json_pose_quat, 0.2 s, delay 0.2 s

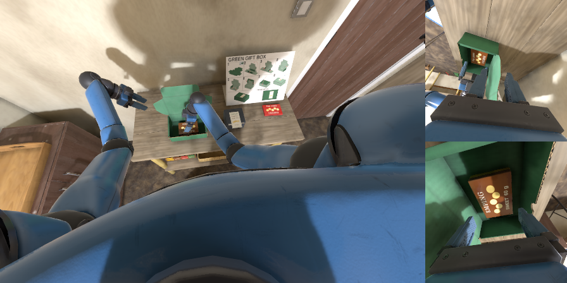R 553 15 888, 8 38 -92, -99 16 -2, 94. L 644 205 1019, -2 -56 -83, 100 -1 -2, 40. Base. Head -16 67. Camera 87 -16 1635, 37 -11 -92, -28 -96 0
{"right": {"position": [0.553, 0.015, 0.888], "rotation": [0.158, -0.635, 0.746, 0.122], "gripper": 0.094}, "left": {"position": [0.644, 0.205, 1.019], "rotation": [0.202, 0.677, 0.674, -0.215], "gripper": 0.040}, "base": [0.000, 0.000, 0.000], "head": [-0.279, 1.170]}

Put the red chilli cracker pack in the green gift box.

{"right": {"position": [0.548, -0.044, 0.915], "rotation": [0.154, -0.488, 0.858, -0.054]}, "left": {"position": [0.644, 0.204, 1.019]}}
